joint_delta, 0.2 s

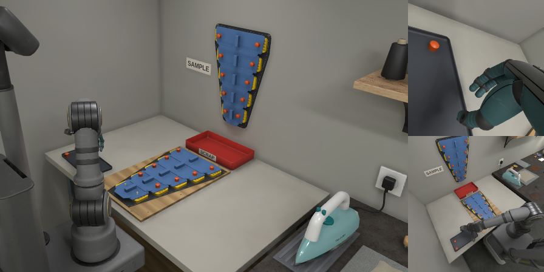R joints -49 11 12 110 -33 30 48, 318 390 57, -1 -1 -100, 80 60 -2, 32, tips 13 17 104, 18 62 105, 4 62 105. Torso joints 483. Base. Camera -379 -830 809, 66 60 -44, 69 -73 4

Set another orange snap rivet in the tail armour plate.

R384650469300429603639500t500500500i500501501m500500500 B500500500
